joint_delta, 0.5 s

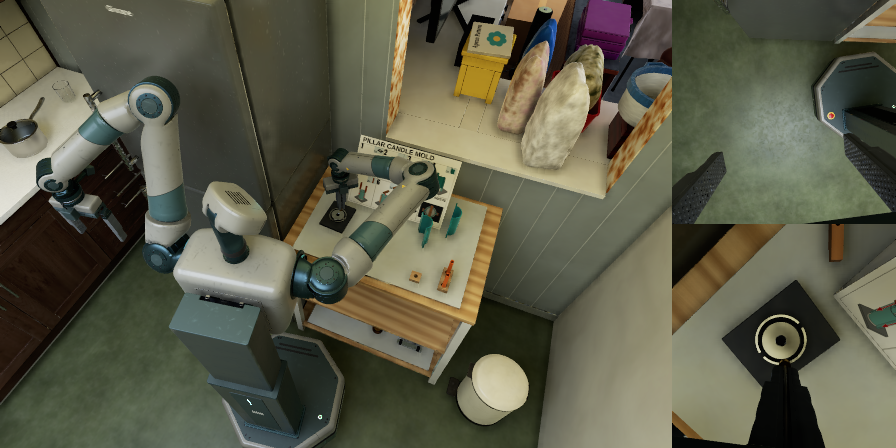R joints 99 33 -113 105 -86 71 41, 585 -162 118, -1 -1 -100, 49 -87 0, 3. L joints 153 -7 71 139 28 60 54, 99 479 422, 1 0 -100, 0 -100 0, 128. Torso joints 783. Base. Camera -444 -397 1445, 57 14 -81, 22 -98 -2

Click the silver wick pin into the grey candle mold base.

R480471498471486486542497 L500501500499499500500500 B500500500
